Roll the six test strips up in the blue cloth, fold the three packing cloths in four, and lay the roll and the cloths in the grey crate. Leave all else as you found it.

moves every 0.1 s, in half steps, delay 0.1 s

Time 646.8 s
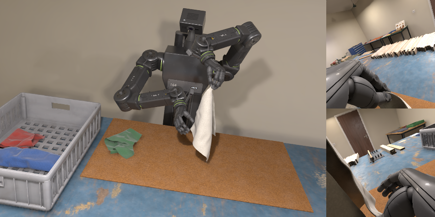C524 R547661572569547445438500422047t513509605i517569605m503569606r490570602l477571592e466667640 L563610567501591458430531564000t515466605i520459605m507458607r489462602l477460592e606569648

hold
hold
hold
hold
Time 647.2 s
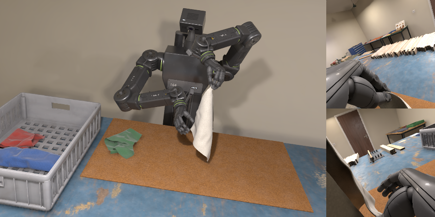C524 R547661572569547445438500422047t513509605i517569605m503569606r490570602l477571592e466667640 L563610567501591458430531564000t515466605i520459605m507458607r489462602l477460592e606569648

hold
hold
hold
hold
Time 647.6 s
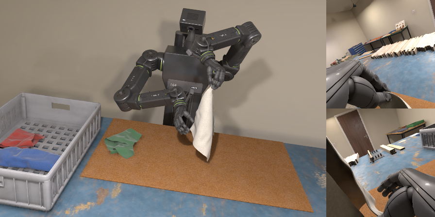C524 R547661572569547445438500422047t513509605i517569605m503569606r490570602l477571592e466667640 L563610567501591458430531564000t515466605i520459605m507458607r489462602l477460592e606569648

hold
hold
hold
hold
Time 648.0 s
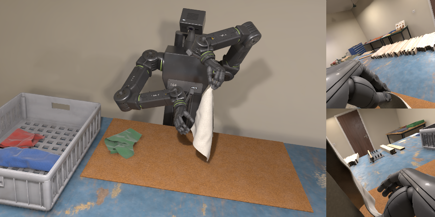C524 R547661572569547445438500422047t513509605i517569605m503569606r490570602l477571592e466667640 L563610567501591458430531564000t515466605i520459605m507458607r489462602l477460592e606569648

hold
hold
hold
hold
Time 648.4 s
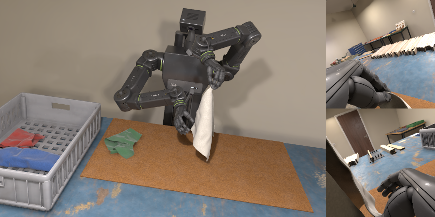C524 R547661572569547445438500422047t513509605i517569605m503569606r490570602l477571592e466667640 L563610567501591458430531564000t515466605i520459605m507458607r489462602l477460592e606569648

hold
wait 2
R502498501t500506500i500496500m500495500r500496500l500496500
R503500500i500495500r500495500l500495500
R504500498t500506500i500495500m500494500r500495500l500495500
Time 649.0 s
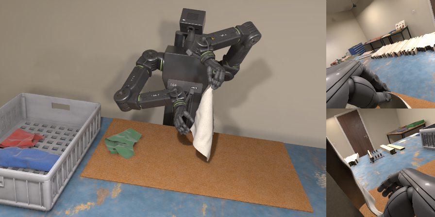C524 R547661572569547445438500422045t513510605i517569605m503568606r490569602l477570592e466667640 L562610567501591458430531564000t515466605i520459605m507458607r489462602l477460592e606569648

Rt500505500i500495500m500494500r500495500l500495500
R504500498t500504500i500495500m500494500r500495500l500495500
Rt500504500i500495500m500494500r500495500l500495500
R504500498t500504500i500495500m500494500r500495500l500495500
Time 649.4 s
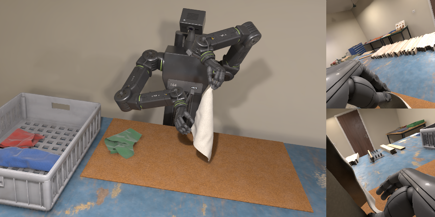C524 R548661571569547445438500422031t513517605i517562605m503560606r490563602l477563592e466667640 L563610567501591458430531564000t515466605i520459605m507458607r489462602l477460592e606569648

Rt500505500i500495500m500494500r500495500l500495500
R501500498t500505500i500495500m500494500r500495500l500495500
Rt500505500i500495500m500494499r500495500l500495500
Rt500505500i500495500m500494499r500495500l500495500
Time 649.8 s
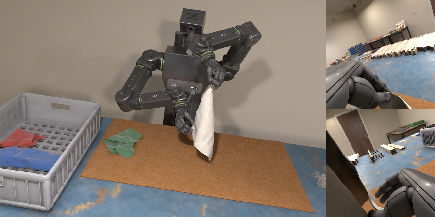C524 R549662570569547445438500422019t513522605i517556605m503553606r490556602l477557592e467667639 L563610567501591458430531564000t515466605i520459605m507458607r489462602l477460592e606569648

R500498503t500505500i500494500m500494500r500495500l500495500
Rt500505500i500494500m500495500r500495500l500495500
Rt500505500i500494500m500495500r500495500l500495500
Rt500506500i500494500m500494500r500495500l500495500
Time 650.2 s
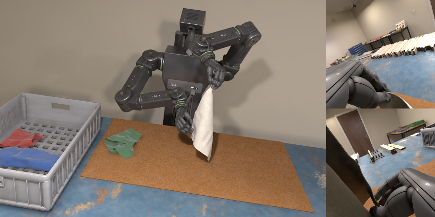C524 R549662570569547445438500422007t513528605i517549606m503546606r490550602l477551592e467667639 L563610567501591458430531564000t515466605i520459605m507458607r489462602l477460592e606569648

Rt500506500i500494500m500495500r500495500l500495500
Rt500506500i500493499m500495500r500495500l500495500
Rt500508499i500493498r500495500l500494500
Rt500507498i500496498m500497498r500494500
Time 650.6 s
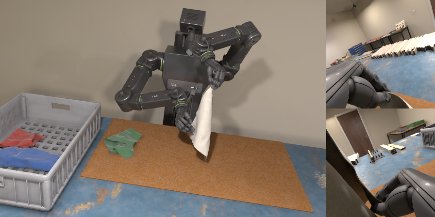C524 R549662570569547445438500422000t513531606i518544606m503541607r490544602l476545592e467667639 L563610567501591458430531564000t515466605i520459605m507458607r489462602l477460592e606569648

Rt500512496i499493497m501495497l501497500
Rt501517494i499491496m501494496
hold
hold
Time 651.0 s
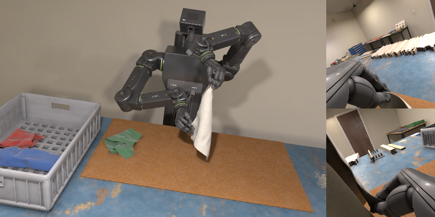C524 R549662570569547445438500422000t513532606i518541605m503540606r489538602l477540592e467667639 L563610567501591458430531564000t515466605i520459605m507458607r489462602l477460592e606569648

R490494503502496501500 L500500503500506497500e502498504
R479488505502490504500t501522491i498489495m501494497 L503500502501514496500e507494507
R470480508504482505500t502528488i498487494m501492496 L503500502503522492500
R464476509503480507500i499486494 L505500503504526491500
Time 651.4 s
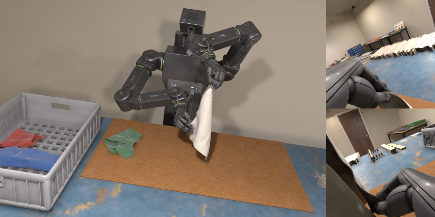C524 R547661571570548447440500420000t513532606i517541605m503540606r490538602l477540592e465666640 L563610567501591458432532567000t515466605i520459605m507458607r489462602l477460592e606568649

R464474509504478505500t503528488 L506502502504526491500
R465476507504480505500 L506502502504526491500
R471480506504482505500 L504500501503522492500
R477484505502486504500 L503500502502518494500
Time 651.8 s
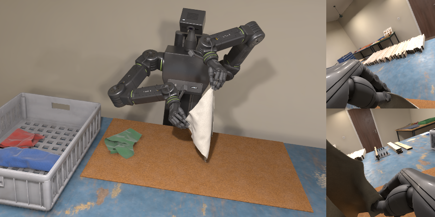C524 R542657572574551457450500414000t513533606i518542605m504540606r490538602l477540592e457662642 L563610567499592460445533577000t515466605i520459605m507458607r489462602l477460592e611569650

R487490505
hold
hold
hold
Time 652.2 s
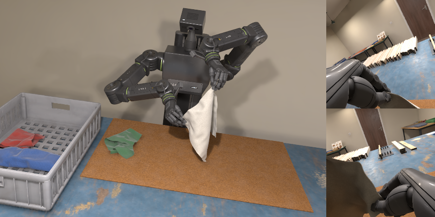C524 R539656573576553462455500411000t513534606i518542606m504540606r490538602l477540592e453659643 L564610567499592461452534581000t515466605i520459605m507458607r489462602l477460592e613569650

hold
hold
hold
hold
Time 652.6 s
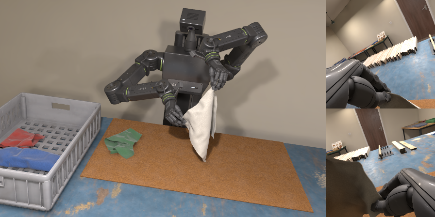C524 R539656573576553462455500411000t513534606i518542606m504540606r490538602l477540592e453659643 L564610567499592461452534581000t515466605i520459605m507458607r489462602l477460592e613569650

hold
hold
hold
hold
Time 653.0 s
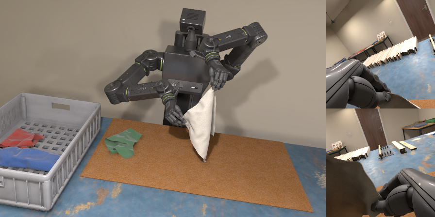C524 R539656573576553462455500411000t513534606i518542606m504540606r490538602l477540592e453659643 L564610567499592461452534581000t515466605i520459605m507458607r489462602l477460592e613569650

hold
hold
hold
hold
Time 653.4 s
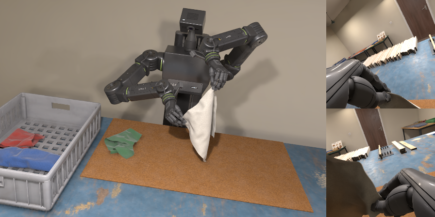C524 R539656573576553462455500411000t513534606i518542606m504540606r490538602l477540592e453659643 L564610567499592461452534581000t515466605i520459605m507458607r489462602l477460592e613569650

hold
hold
hold
hold
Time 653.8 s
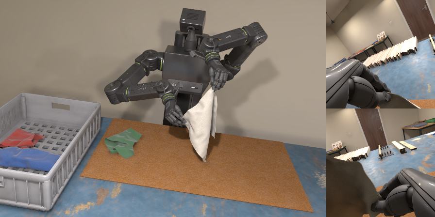C524 R539656573576553462455500411000t513534606i518542606m504540606r490538602l477540592e453659643 L564610567499592461452534581000t515466605i520459605m507458607r489462602l477460592e613569650

hold
hold
hold
hold
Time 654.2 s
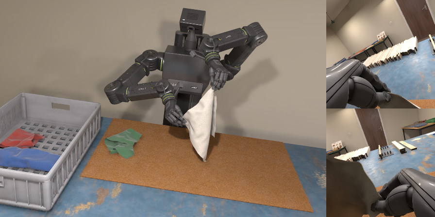C524 R539656573576553462455500411000t513534606i518542606m504540606r490538602l477540592e453659643 L564610567499592461452534581000t515466605i520459605m507458607r489462602l477460592e613569650

hold
hold
hold
hold
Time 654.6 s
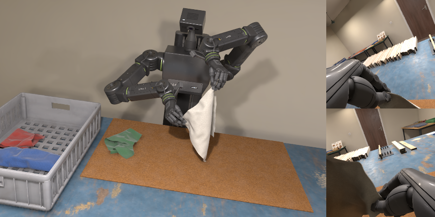C524 R539656573576553462455500411000t513534606i518542606m504540606r490538602l477540592e453659643 L564610567499592461452534581000t515466605i520459605m507458607r489462602l477460592e613569650

hold
hold
hold
hold
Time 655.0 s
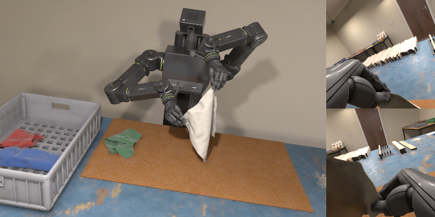C524 R539656573576553462455500411000t513534606i518542606m504540606r490538602l477540592e453659643 L564610567499592461452534581000t515466605i520459605m507458607r489462602l477460592e613569650

hold
hold
hold
hold
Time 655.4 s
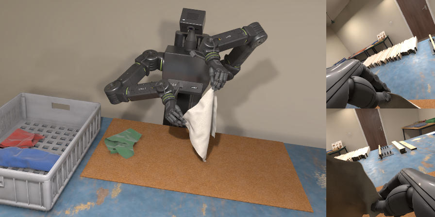C524 R539656573576553462455500411000t513534606i518542606m504540606r490538602l477540592e453659643 L564610567499592461452534581000t515466605i520459605m507458607r489462602l477460592e613569650

R496494499499496504500 L502500501500504497500
R490486497497494510500 L502504497500508497500
R481476492496490519500 L505508493501516496500
R478470489494488525500e481452492 L507512490501522496500
R473464486494486530500 L508514489501526496500
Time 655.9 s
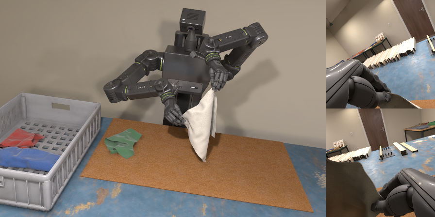C524 R537654572574556463458497409000t513534606i518542606m504540606r490538602l477540592e451657642 L564611566499592461456535583000t515466605i520459605m507458607r489462602l477460592e615570650

R472462485492484531500 L508516489499528494500e542532483
R472460485492484531500 L508516489500528493500e548542477
R472460485492484531500 L509516487500530493500e550548474
R472460485492484531500 L510516485500530493500e544540480
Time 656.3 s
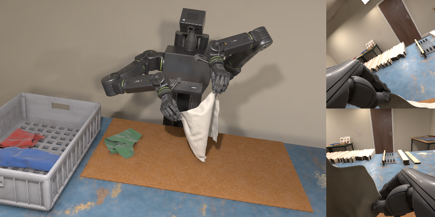C524 R532648569566568467468486406000t513534605i518542606m504540606r490538602l477540592e448648641 L565614564496592462471536589000t515466605i520459605m507458607r489462602l477460592e621574648

R472460485492484531500 L510516485499530494500
R472462485492484531500 L509516487499530494500
R470462486492484531500 L509516487500530493500
R472462488492484531500 L509518487500530493500
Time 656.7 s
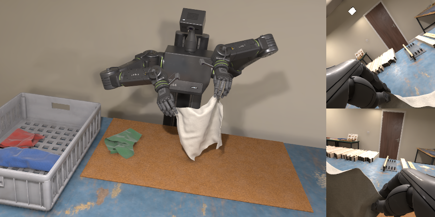C524 R527642566555578470480477405000t513534605i518542606m504540606r490538602l477540592e446639640 L567617561493592463489536592000t514466605i520459605m507458607r489462602l477460592e629580645

R472462485492484531500 L509516487500528493500
R473462486492484531500 L509516487500528493500
R473462486492484531500 L509516487500530493500
R472462488492484531500 L509516487499530494500
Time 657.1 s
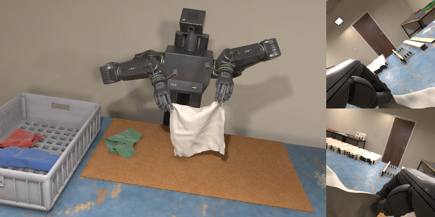C524 R522636564543586471494471405000t513534605i518542606m504540606r490538602l477540592e446633640 L568620559491593465506536593000t514466605i520459605m507458607r489462602l477460592e633584644

R472462488492484531500 L509516487501528496500
R475464487491486530500 L508514489501526496500
R475468487492486529500 L505512489501524496500e505514493
R478472489493488524500 L504510491499520494500
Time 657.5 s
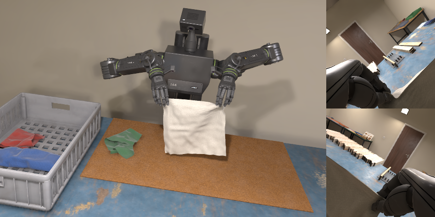C524 R516630561529591471509467406000t513535605i518542606m504540606r490538602l477540592e446627640 L569623556488594467523535591000t514466605i520459605m507458607r489462602l477460592e636589643

R481476492495490521500t503525488 L505508493498516496500
R486480495497494515500 L505506496500512497500
R488486496497496510500 L506504499501508498500
R491492499498498506500 L506502499501504498500
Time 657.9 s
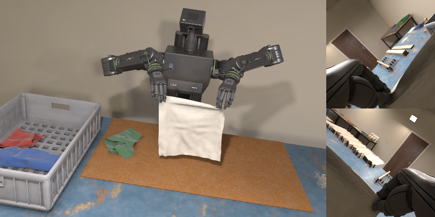C524 R513626559518593469520466408000t513535605i519543606m504540606r490538602l477540592e447623640 L570625554487594468534535587000t514465605i520459605m507458607r489462602l477460592e637590643

hold
hold
R495498504
hold
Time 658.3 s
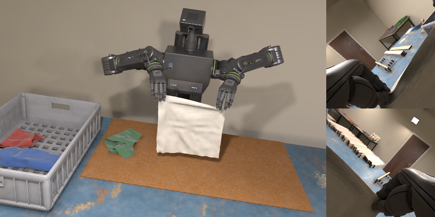C524 R512625558516594469522466409000t513535605i519543606m504540606r490538602l477540592e448622639 L570625554486594468536534587000t514465605i520459605m507458607r489462602l477460592e637591642

hold
hold
hold
hold
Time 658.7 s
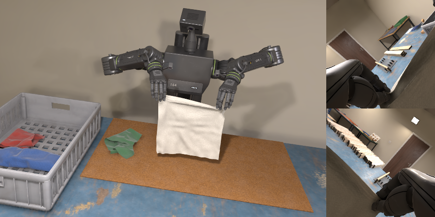C524 R513625559516594469522466409000t513535605i519543606m504540606r490538602l477540592e448622639 L570625554486594468536534587000t514465605i520459605m507458607r489462602l477460592e637591642

hold
hold
hold
hold
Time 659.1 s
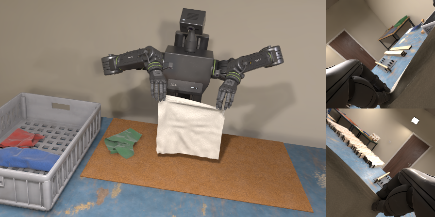C524 R513625559516594469522466409000t513535605i519543606m504540606r490538602l477540592e448622639 L570625554486594468536534587000t514465605i520459605m507458607r489462602l477460592e637591642

hold
hold
hold
hold
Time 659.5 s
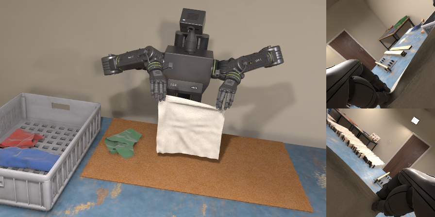C524 R513625559516594469522466409000t513535605i519543606m504540606r490538602l477540592e448622639 L570625554486594468536534587000t514465605i520459605m507458607r489462602l477460592e637591642

hold
hold
hold
R498512503500500503500 L502510504501500498500
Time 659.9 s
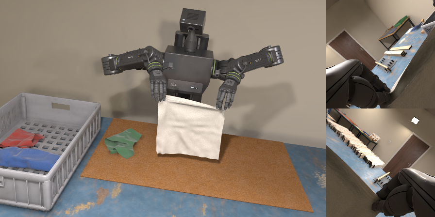C524 R513625559516594469522466409000t513535605i519543606m504540606r490538602l477540592e448622639 L570625554486594468536534587000t514465605i520459605m507458607r489462602l477460592e637591642

R500524507500500507500e495502504 L503524507501502498500
R502542514500500510500 L502542514502504497500
R504554522501500513500 L504554522504506498500
R503556537504500512500 L502556538507504497500e523528499
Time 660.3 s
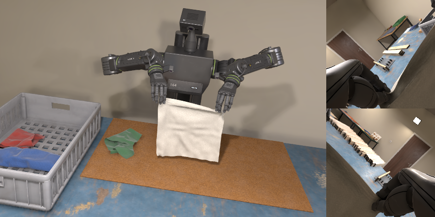C524 R513630560512594469524467409000t513535605i519543606m504540606r490538602l477540592e447622640 L570630555486594469538533586000t514465605i520459605m507458607r489462602l477460592e638592642

R505552552506500509500 L505552552508502496500e528528505
R505544562508500506500 L505544562508500496500
R503542568509500504500 L506542568509500494500
R503542568510500503500e478508517 L506540568509500494500
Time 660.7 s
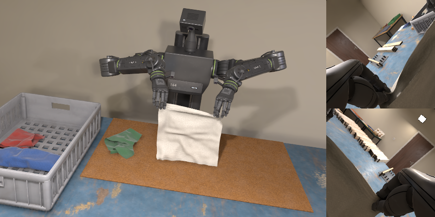C524 R514638568507596472526471408000t513535605i519543606m504540606r490538602l477540592e444625642 L570639563487596473540529587000t514465605i520459605m507458607r489462602l477460592e643596643

R503544566510500503500e476494520 L505542565511500495500
R504544564512500501500e479484519 L505544565511500495500
R504544564513500502500e479480519 L505544565511500495500
R503544566513500502500e483484517 L505546565512500494500
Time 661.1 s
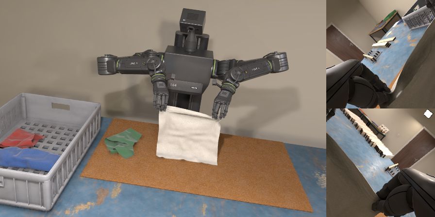C524 R515646579506597477526476406000t513535605i519543606m504540606r490538602l477540592e440625645 L571646574490597479541524588000t514465605i520459605m507458607r489462602l477460592e647598646

R503546566512500504500e484488516 L505546565512498494500
R502548563512500504500e484486516 L507548563512498494500
R503550561512502504500e489490512 L505548562512500494500e518528503
R503550561513502502500e492484511 L506548561512500494500e518532503
